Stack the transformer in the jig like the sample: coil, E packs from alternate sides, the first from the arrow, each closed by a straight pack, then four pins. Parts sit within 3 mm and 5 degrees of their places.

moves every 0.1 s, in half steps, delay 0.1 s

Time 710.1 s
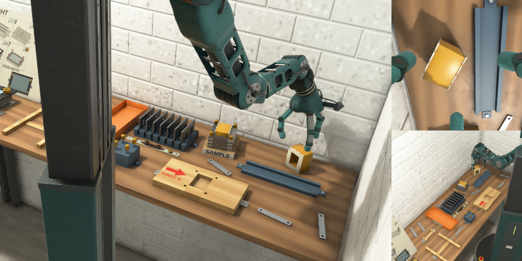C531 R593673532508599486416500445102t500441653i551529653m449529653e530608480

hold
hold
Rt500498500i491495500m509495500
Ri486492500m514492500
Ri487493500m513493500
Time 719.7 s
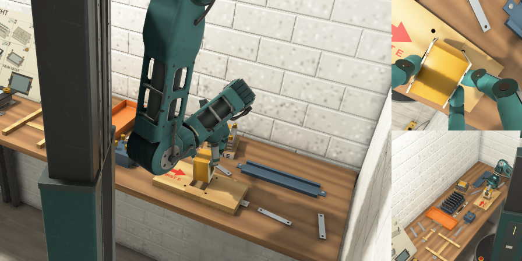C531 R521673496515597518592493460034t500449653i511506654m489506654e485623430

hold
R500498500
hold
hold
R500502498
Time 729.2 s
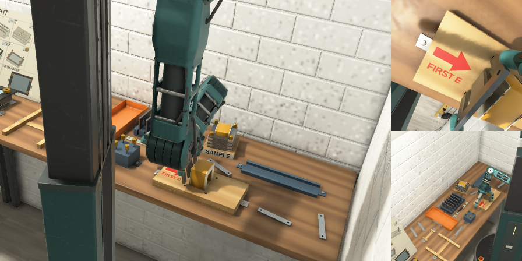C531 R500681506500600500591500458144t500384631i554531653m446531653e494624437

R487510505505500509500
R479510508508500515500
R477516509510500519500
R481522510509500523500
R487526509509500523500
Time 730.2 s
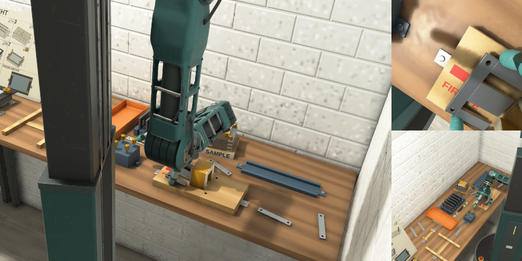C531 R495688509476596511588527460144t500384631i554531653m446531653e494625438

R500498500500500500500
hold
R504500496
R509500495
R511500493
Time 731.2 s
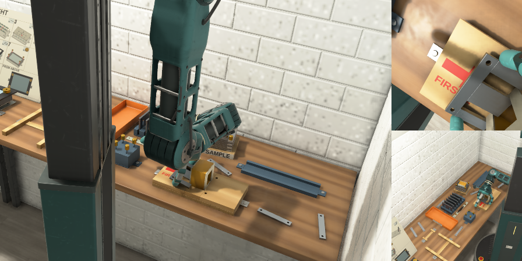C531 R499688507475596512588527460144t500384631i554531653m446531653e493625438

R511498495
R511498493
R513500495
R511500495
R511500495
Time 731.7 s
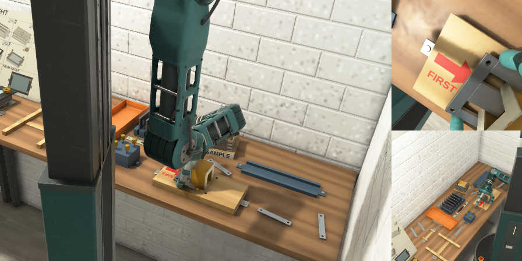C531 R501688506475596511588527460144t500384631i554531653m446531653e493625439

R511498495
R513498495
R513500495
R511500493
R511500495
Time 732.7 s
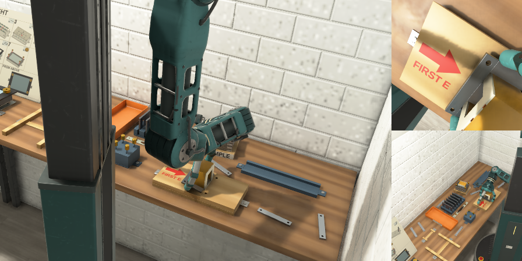C531 R506688503475596511588527460144t500384631i554531653m446531653e494625440

hold
hold
Rt500510509i507504500m493504500
Rt500515512i509505499m491505499
Rt500515512i511506498m489506498
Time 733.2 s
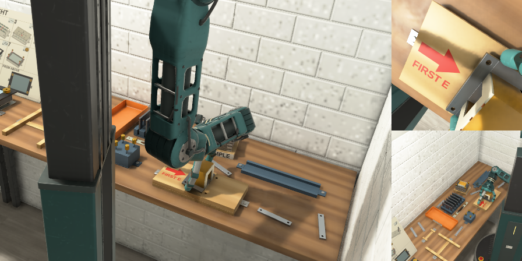C531 R506688503475596511588527460145t500393639i559534653m441534653e494625440

Rt500516510i506503499m493504499
Rt500513507i501500500m499500500
Rt500511505i498499501m502499501
Rt500508503m503498501
Ri498499500m502499500
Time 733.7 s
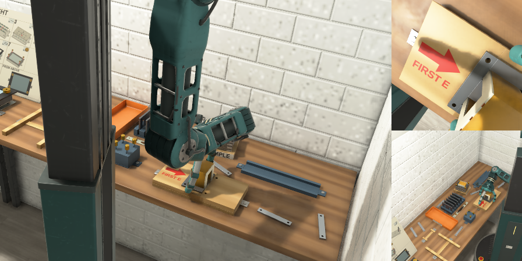C531 R506688503476596511588527460138t500413651i563536653m437536653e494625440

Rt500504501
Rt500504501
Rt500505501
Rt500506501
R502496500t500506501i499499500m502499500
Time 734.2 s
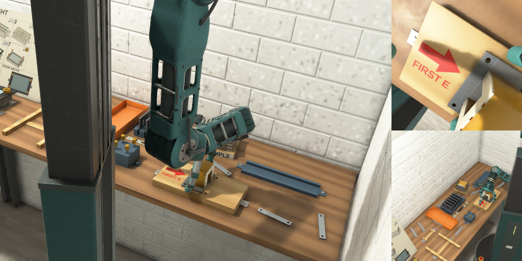C531 R506688503476596511588527460131t500421652i561535653m438536653e494625440

R502474502t500507500
R506450505498498498500t500506500
R511436509498498496500t500505500
R522434519497498494500t500502500i496498500m503498500
R535440530497498492500t500505501i491495501m509495501
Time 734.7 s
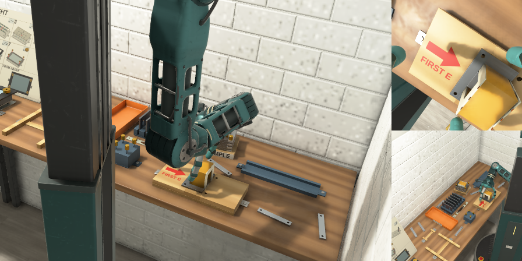C531 R510674506479597510589523461120t500430653i558534653m442534652e495625441

R549452544497496490500t500501500i499499500m501500500
R566470558496496485500i504502500m497502500
R579490571494496483500
R582514574492492483500
R581536569492488485500
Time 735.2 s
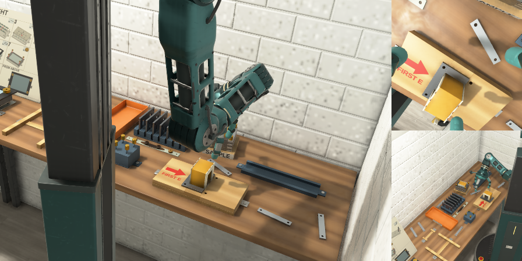C531 R527670520490599505593511464122t500431653i560535653m441534653e509622459

R566554558494490485500
R551566544495494487500
R529564525497496492500
R515554512499498494500
R504532502
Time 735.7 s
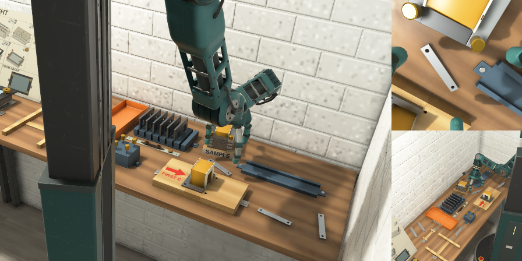C531 R539686530500600499595500469122t500430653i560535653m441534653e518616472

hold
hold
hold
R498518500
R498538500502502500500
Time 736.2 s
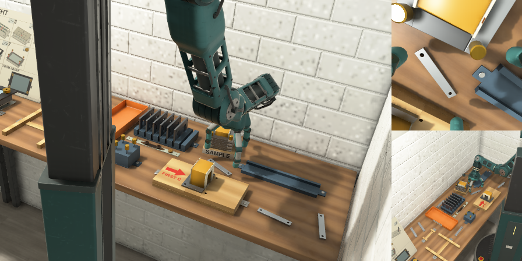C531 R539688530500600500595500469122t500430653i560535653m441534653e518616473

R498544500
R500538500
R500522500
hold
hold
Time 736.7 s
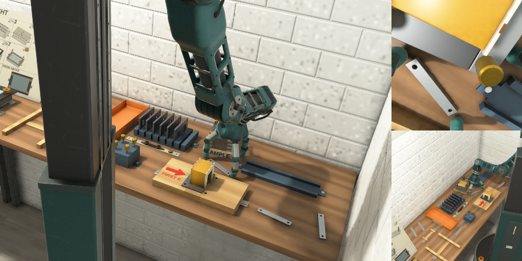C531 R538696530500600501595500468122t500430653i560535653m441534653e519615474

hold
Rt500511500m514492501
hold
Rt500510500m512493501
Rt500509499m511493499
R500502500t500510499m513493499
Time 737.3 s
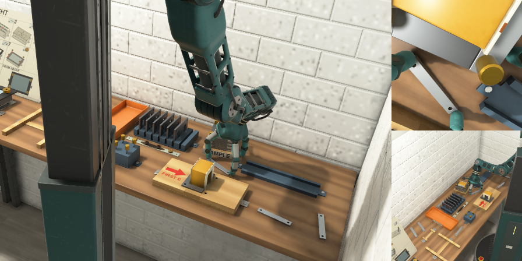C531 R538695530500600501595500468104t500442653i560535653m454527654e519615474

Rt500511499m513492499
Rt500513498m514492498
Rt500516498
Rt500518498
Rt500520498
hold
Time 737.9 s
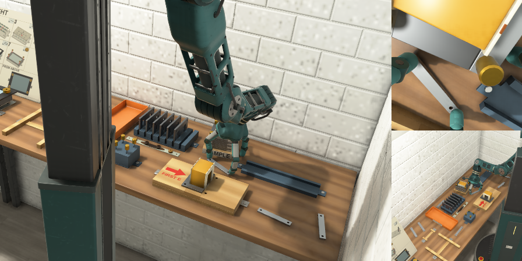C531 R538696530500600500595500468103t500444652i560535653m453527653e519615474

hold
R500480498500504500500
R500456496500508500500
R500432486502518500500
R497420472500530500500
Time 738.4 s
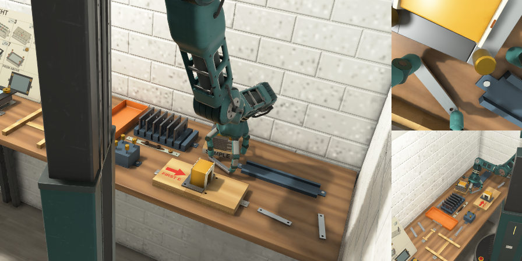C531 R538690530500600500593500464103t500446652i560535653m451528653e516618470

R495418451500542500500
R493424435500554500500
R493442417500562500500
R492460409500568502500
R493482405498570502500
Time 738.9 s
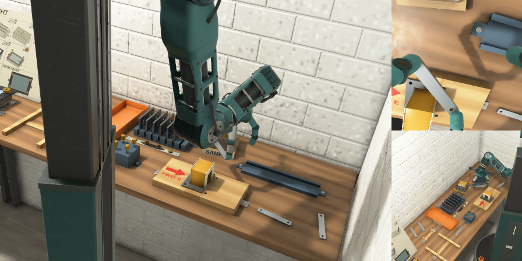C531 R537671514500600501569500428103t500447652i560535653m451528653e503624450

R492500409498568500500
R493518421498560500500
R495532435500550500500
R497546451500538500500
R498554466498530498500
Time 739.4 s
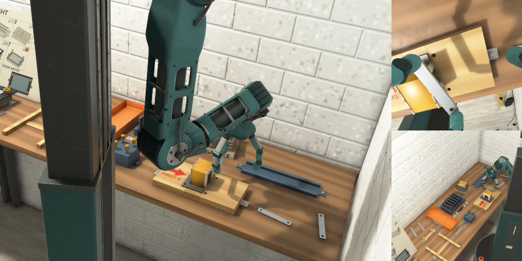C531 R535674493500600501522501402103t500447652i560535653m451528653e486624435

R494552483498518500500
R490542497500508500500
R492524503
hold
hold
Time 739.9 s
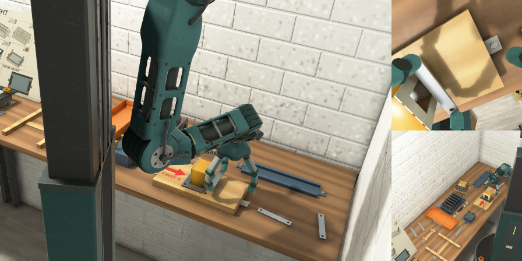C531 R534685490500600500510500401103t500447652i560535653m451528653e483623433

hold
R494504503495500491500
R489508509492500485500
R487512509493500487500
R491514505497500492500
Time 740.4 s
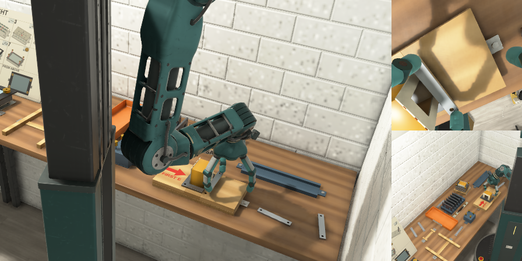C531 R532686492507600496510496401103t500447652i560535653m451528653e483623430

R494514501
R496512502
R498506502500500500500
hold
hold
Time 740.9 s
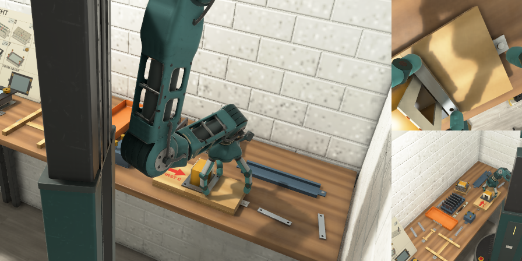C531 R531689492509599495510494401103t500447652i560535653m451528653e483623429

R498500502
hold
R498500500
hold
hold
hold
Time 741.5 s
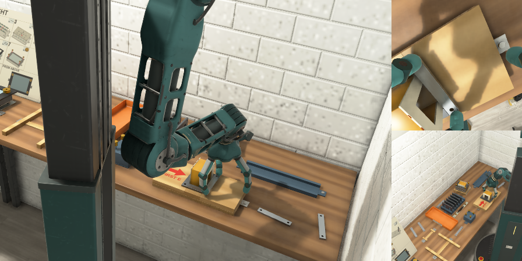C531 R531689492509599495510494401103t500447652i560535653m451528653e483623429

Rt500486499i486492501m489506499
Rt500480498i485491502m485509498
Rt500479497i491495503
Rt500490500i493496503m490506499
Rt500498502i492496502m498501500
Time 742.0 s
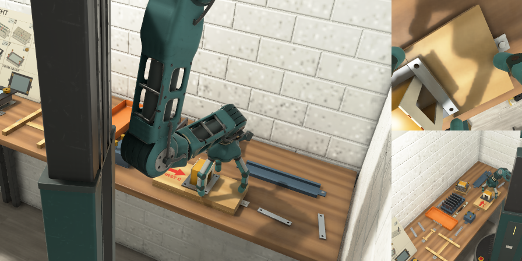C531 R531689492509599495510495401118t500426651i546526656m435537652e483623429

Ri490494501m502499500
Rt500502502i490494501m503498501
Rt500502501i490494501
Rt500502500i490494500
Ri489494499
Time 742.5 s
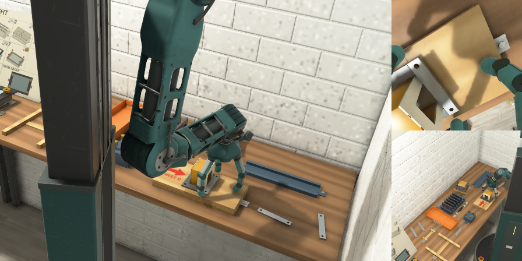C531 R531689492509599495510495401104t500428653i532519658m438536653e483623429

Ri489493499
Ri489494498
R500496502t500499500i489494498
R500478502i489494497
R497458506t500499500i490494497
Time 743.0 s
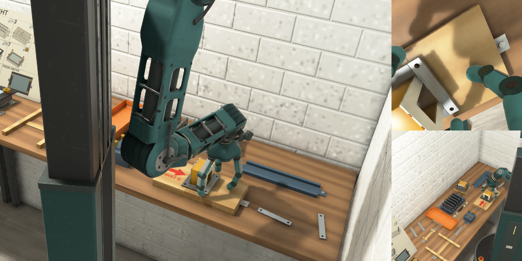C531 R531687492509599496510495401091t500428652i516509655m438536653e483623428

R494446515t500499500i492495498
R491442525500500502500
R488448537i497498499
R485456547500500502500
R479460562502500502500
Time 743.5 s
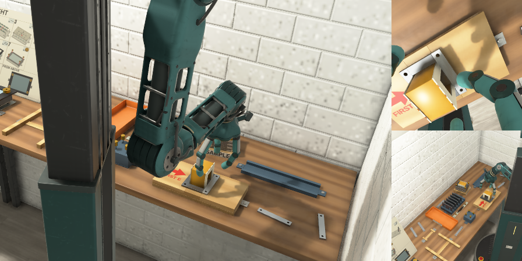C531 R528672501508600496510495401085t500427652i507504653m438536653e488624431

R473462578502500504500
R468468593502500504500
R462476606502500504500
R459488614503500506500
R459496616503502506500
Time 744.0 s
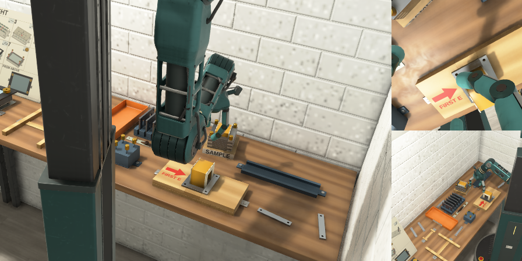C531 R519666524505600497510496401085t500427652i507504653m438536653e498625448

R459508614504502504500
R459516612504500504500
R463528600504500504500
R470536587504500504500
R479542558
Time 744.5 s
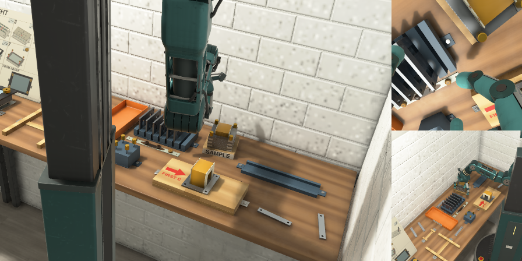C531 R509673554501600498509498400085t500427652i507504653m438536653e500620470

R490538531504500502500
R497524510
hold
hold
hold
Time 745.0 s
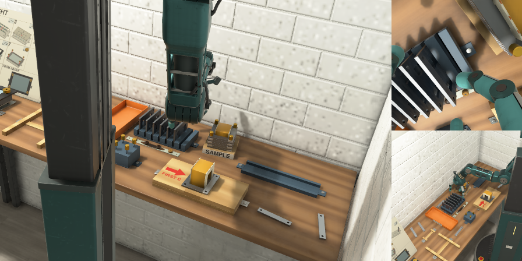C531 R508677556500600500509500400085t500427652i507504653m438536653e500619473

R502516498t500499500
R502532498
R502538496
R502534498
R500530498
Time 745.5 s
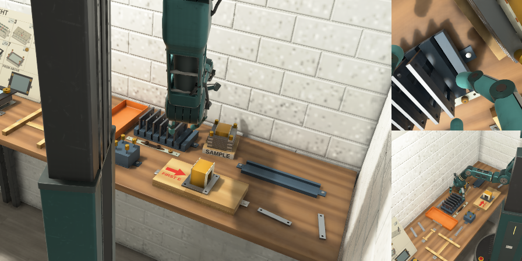C531 R508684556500600499509499400086t500426652i507504653m438536653e500619473

R500528500
R500518500
hold
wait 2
R498498500
R496498502502500500500
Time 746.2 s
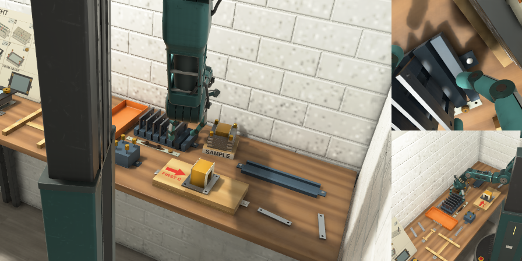C531 R508687556500600500509500400086t500426652i507504653m438536653e501619474

hold
hold
hold
Rt500512500m506496500
Rm510494501
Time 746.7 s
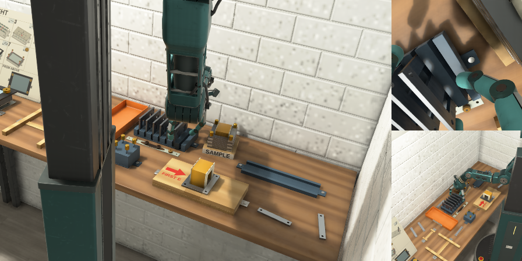C531 R508687556500600501509501400079t500433653i507504653m442534653e500619473

Rt500511500m510494501
Rt500508500m508495500
Rt500510500m510494500
Rt500512499m511494500
Rt500513500
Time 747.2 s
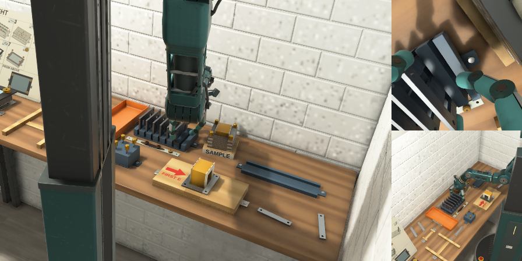C531 R508687556500600500509500400072t500439652i507504653m445532653e500619474

hold
Rt500512501
Rt500511502
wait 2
R502478498
R502456496
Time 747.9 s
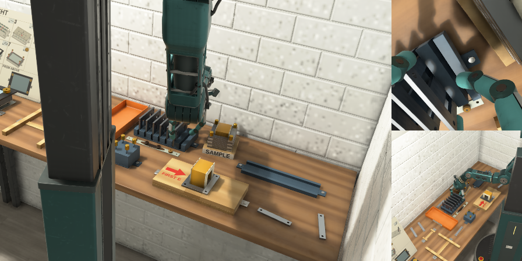C531 R507686556500600500510500400072t500440654i507504653m444532653e500619473

R507438489
R513434473502500502500
R527436439503500506500
R540442408505500511500
R549454389505498513500
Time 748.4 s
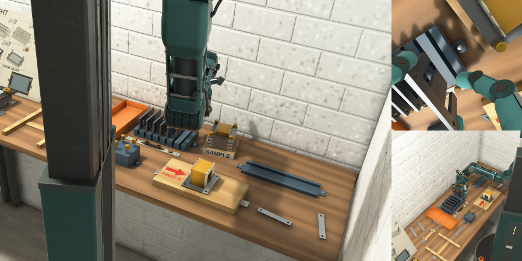C531 R512672547497600502510503401072t500441654i507504653m443533653e501622461

R551464383505498513500
R551476383505498513500
R551484387505498513500
R548492395503498512500
R545500402503500510500
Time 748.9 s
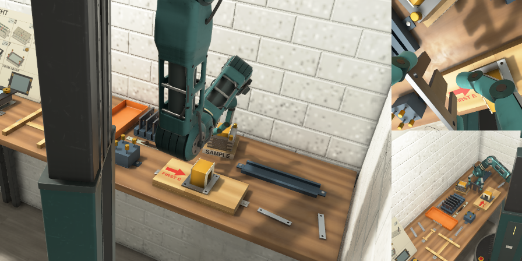C531 R526664515485599508511510401072t500441654i507504653m443533653e496625443

R542506410503500510500
R540512416503500508500
R534522425503498508500
R529532435501498508500
R522544450501500506500
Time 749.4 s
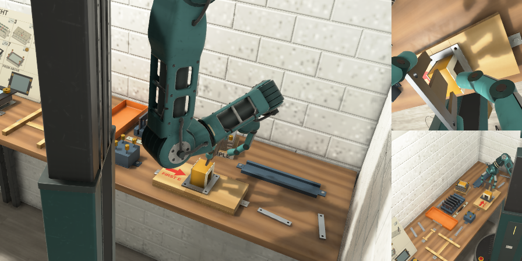C531 R534667496478597511511514402072t500441654i507504653m443533653e492625440

R514554467502500504500
R500556486
R490546501
R487526505
hold
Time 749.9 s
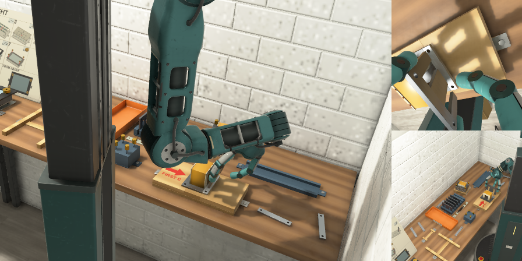C531 R535680491475596512510515402072t500441654i507504653m443533653e490624440

hold
hold
hold
R500510502
R498518504
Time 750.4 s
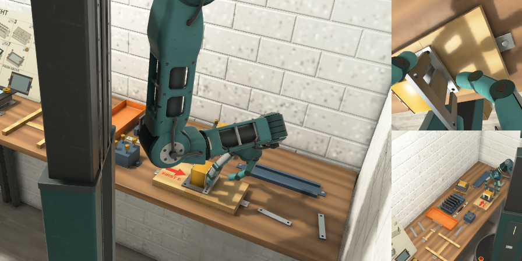C531 R535681491476596512510515402072t500441654i507504653m443533653e490624440

R504514502497500492500
R512506497492500481500
R519506490484500466500
R521510488479500455500
R517518490477500449500
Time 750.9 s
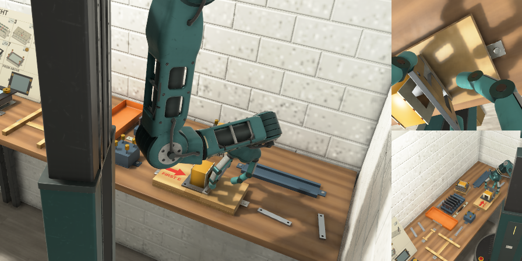C531 R539684489497600502512502401072t500441654i507504653m443533653e486624437

R511520495477500451500
R500518500484500464500
R496510504491498477500
R496506502
hold
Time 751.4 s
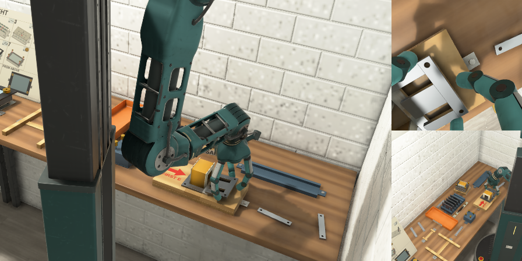C531 R540688489525596489511486402072t500441654i507504653m443533653e484623429

R498500500
hold
hold
R496498502500502500500
R492498503
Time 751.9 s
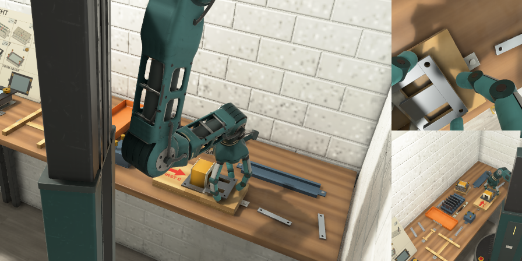C531 R540688489525596489511486402072t500441654i507504653m443533653e484623429

R487500505500504498500
R487498505
R489496505
R489496505
R489496505
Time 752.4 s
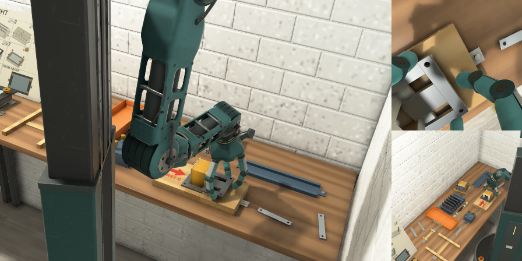C531 R537687490526596489509486401072t500441654i507504653m443533653e484622427

R489496505
R489498505
R489500505
R489498505
R489498505
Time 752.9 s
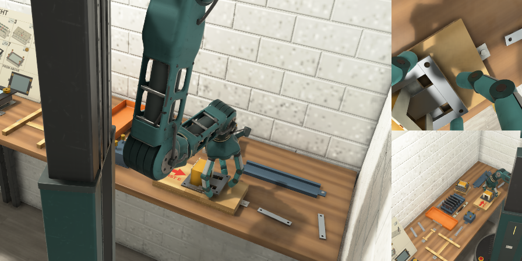C531 R534687491526596489509486401072t500441654i507504653m443533653e485622426

R487498505
R487500505
R489500505
R489500505
R489498505
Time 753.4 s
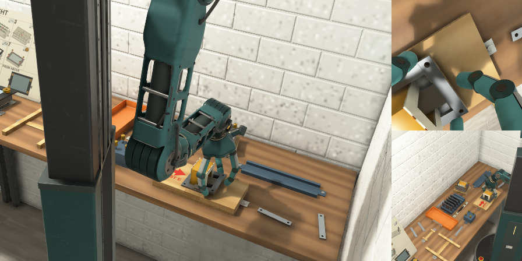C531 R531687493526596489509486401072t500441654i507504653m443533653e486622425

R489498505
R489500505
R487502505
R489502505
R489502505
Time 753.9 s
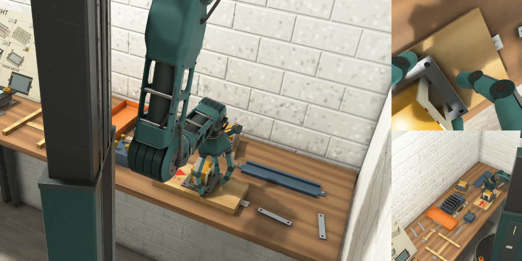C531 R529687494526596489509486401072t500441654i507504653m443533653e487622424

hold
hold
hold
Rt500487499i505503500m495503500
Rt500482497m494503500
Rt500482496i509505503m493504499
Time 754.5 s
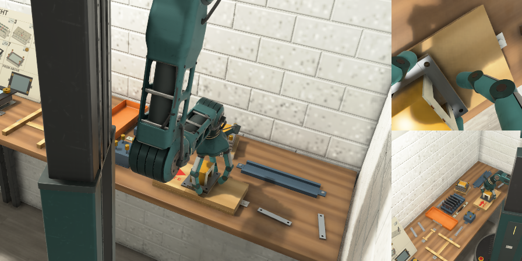C531 R528687494526596489509486401083t500431653i510506652m440534653e487622424

R500502500t500489498i511506504m497502500
Rt500497501i511506504m499500500
Rt500503502i510506502m501499500
Rt500505501i509505501
Ri508505501
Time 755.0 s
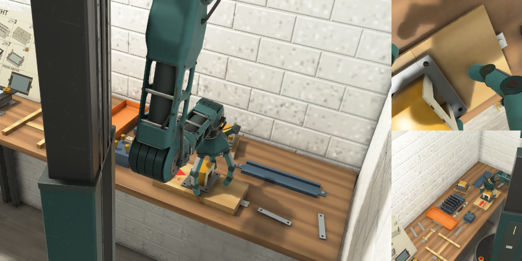C531 R528688494526596489509486401101t500424652i525514657m438536653e487622424

Rt500502500i509505501
Rt500501500i509505500
Ri508505500
Ri508505499
R500496500t500514500i515509495m511494500
